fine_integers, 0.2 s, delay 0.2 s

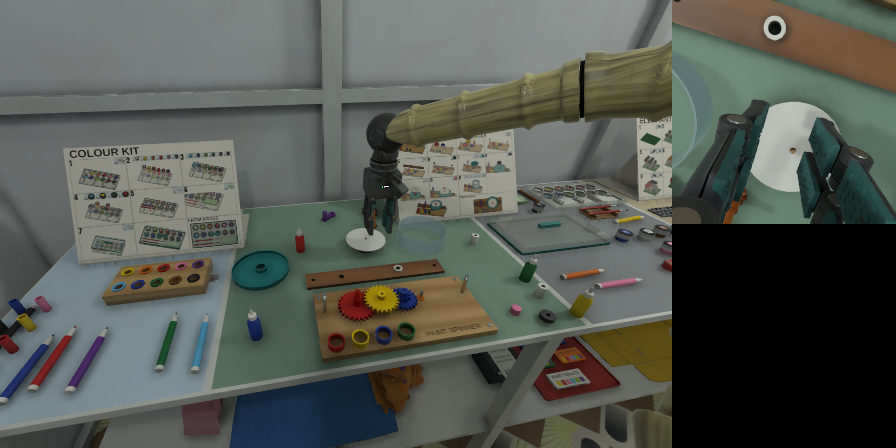R 734 -261 898, -1 0 -100, 4 100 0, 36. Base. Camera 137 -20 1305, 82 -18 -54, -21 -98 0
73400,-26127,89829,-660,-31296,-50,3569,0,0,0

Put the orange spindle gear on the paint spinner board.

82619,-28658,89434,-677,-31378,2,3570,12,1,3
